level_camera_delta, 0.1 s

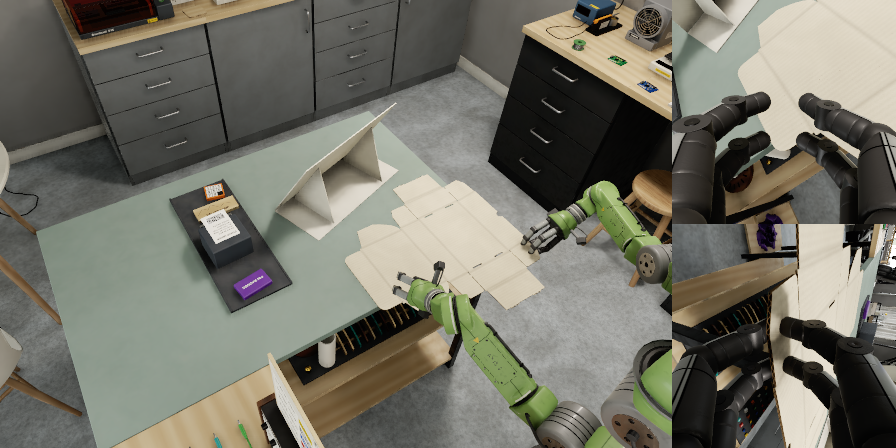R 595 1199 981, -78 52 -34, -48 -85 -21, 0, tips 19 -10 145, 18 4 145, -18 5 145, -18 -9 146. L 198 1097 769, -28 62 74, 91 41 0, 21, tips 18 19 147, 18 -18 147, -18 -19 146, -18 19 147. Base. Camera 2075, 1 75 67, 100 -1 0

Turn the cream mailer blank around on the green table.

R500501500500500499500t500523487i500466475m500466475r500536476 L543523505485515523501t500500500i500500500m500500500r500500500 B500500500
